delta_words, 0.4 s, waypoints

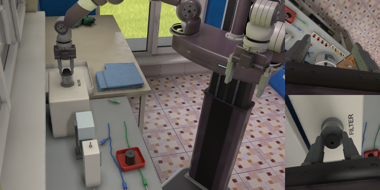R -315 730 1271, -1 100 0, 97 1 25, 42. L 336 473 791, 0 100 0, 73 0 -68, 94. Base. Camera 1019, 3 55 83, 100 -6 0

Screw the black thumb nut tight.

R left 1 tipaway 1 ccw 55 L right 0 tipaway 0 B500500500
